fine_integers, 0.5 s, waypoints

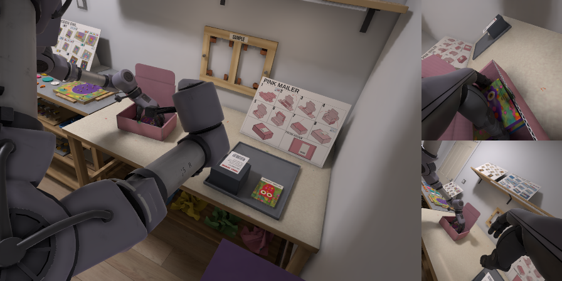R 312 -173 370, 23 44 -86, 41 76 50, 47, tips 15 15 124, 23 77 125, 5 78 125, -11 40 66, -27 38 59. L 397 309 46, 11 7 -99, -68 73 -3, 96, tips 15 10 124, 26 -103 125, 5 -102 126, -16 -102 122, -38 -94 107. Base. Camera 34 -664 676, 50 66 -56, 84 -53 12
31176,-17334,36964,7065,28333,7646,4712,1479,1546,12443,2324,7742,12530,500,7775,12504,-1133,4031,6564,-2706,3765,5924,39744,30932,4624,-11105,28028,333,9600,1503,965,12381,2570,-10333,12513,500,-10166,12564,-1574,-10227,12189,-3801,-9421,10704,0,0,0

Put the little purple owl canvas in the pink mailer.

31185,-17320,36968,7062,28335,7659,4708,1489,1554,12444,2291,7676,12556,500,7701,12509,-1146,4015,6509,-2729,3759,5932,39745,30999,3350,-11110,27977,386,8207,1552,-784,12630,2571,-9392,12709,500,-9464,12565,-1623,-9972,12294,-3780,-9421,10705,8,1,0
